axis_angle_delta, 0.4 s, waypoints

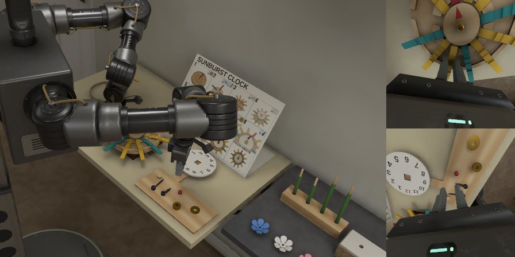R 451 -199 97, 0 0 -100, -64 -77 0, 21. L 331 96 58, 2 12 -99, -17 -98 -13, 13. Base. Camera -76 -1122 1138, 40 66 -63, 89 -44 10

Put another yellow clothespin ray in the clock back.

left position: 0.1 0.0 -0.5; rotation: -0.90 0.44 0.00 0.5; gripper: 0.7
